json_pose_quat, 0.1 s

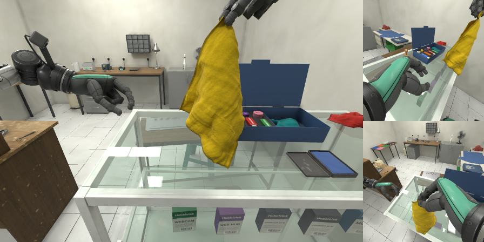R 493 -90 395, -5 62 -79, 100 8 0, 0, tips 14 37 125, 23 49 125, 7 49 126, -10 43 56, -22 42 51. L 533 153 197, -34 -67 -66, -81 56 -15, 24, tips 15 -27 124, 24 -66 126, 6 -66 126, -10 -40 66, -21 -39 59. Base. Head 0 23. Camera 129 0 366, 89 0 -46, 0 -100 0
{"right": {"position": [0.493, -0.090, 0.395], "rotation": [0.240, -0.640, -0.695, -0.223], "gripper": 0.000, "thumb": [0.014, 0.037, 0.125], "index": [0.023, 0.049, 0.125], "middle": [0.007, 0.049, 0.126], "ring": [-0.010, 0.043, 0.056], "little": [-0.022, 0.042, 0.051]}, "left": {"position": [0.533, 0.153, 0.197], "rotation": [0.331, 0.396, -0.819, 0.251], "gripper": 0.024, "thumb": [0.015, -0.027, 0.124], "index": [0.024, -0.066, 0.126], "middle": [0.006, -0.066, 0.126], "ring": [-0.010, -0.040, 0.066], "little": [-0.021, -0.039, 0.059]}, "base": [0.000, 0.000, 0.000], "head": [-0.002, 0.402]}

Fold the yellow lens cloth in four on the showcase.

{"right": {"position": [0.493, -0.090, 0.396], "thumb": [0.017, 0.056, 0.118], "index": [0.021, 0.041, 0.122], "middle": [0.005, 0.041, 0.122], "ring": [-0.011, 0.043, 0.055], "little": [-0.021, 0.041, 0.052]}, "left": {"position": [0.535, 0.135, 0.199], "rotation": [0.365, 0.412, -0.786, 0.280], "middle": [0.006, -0.067, 0.126]}}
